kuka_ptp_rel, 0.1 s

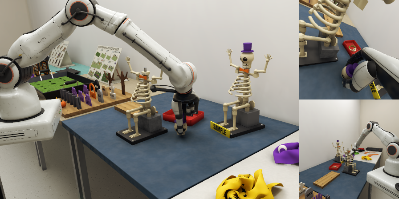R joints 13 51 81 29 65 -132, 696 -11 48, -1 -1 -100, 31 95 -1, 46, tips 21 32 176, 34 99 178, 9 100 177, -14 59 81, -31 59 73. Torso joints 552. Camera 414 -1126 542, 13 94 -30, 98 -16 -7

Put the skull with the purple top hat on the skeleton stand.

GRIP(31.4)
